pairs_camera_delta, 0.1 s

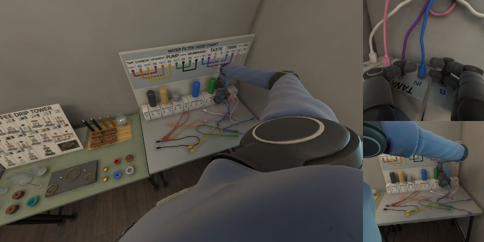R 397 -198 1229, 29 48 83, -89 46 4, 26, tips 0 -25 159, 15 23 160, -15 23 160. Base. Head -34 52. Camera 904, 0 -62 -79

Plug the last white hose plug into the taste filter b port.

position x=+0 y=-1 z=-3 rotation rx=+0.0 ry=+0.0 rz=+0.1 grip=+1 thumb thumb_x=+0 thumb_y=-1 thumb_z=+0 index index_x=+0 index_y=+1 index_z=+0 middle middle_x=+0 middle_y=+0 middle_z=+0 | base forward=+0 left=+0 turn_left=+0.0
